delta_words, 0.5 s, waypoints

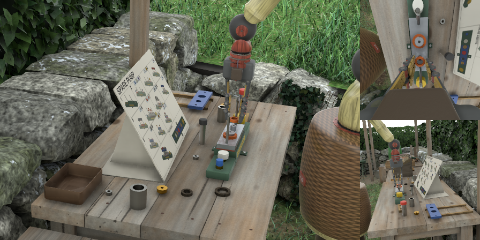R 205 687 1759, -1 100 1, -97 -1 26, 30. Base. Camera 804, 2 38 93, 100 -5 0

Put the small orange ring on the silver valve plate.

R down 21 close 30 B500500500
